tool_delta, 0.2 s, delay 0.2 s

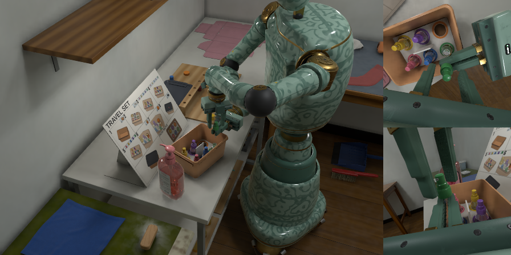R 79 986 1189, -60 0 -80, -80 1 60, 6. L 80 947 1191, -1 100 -2, 95 1 30, 42. Base. Camera 1898, -1 63 78, 100 2 0

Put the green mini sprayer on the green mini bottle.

R500500500500500500494 L500501513500500500500 B500500500
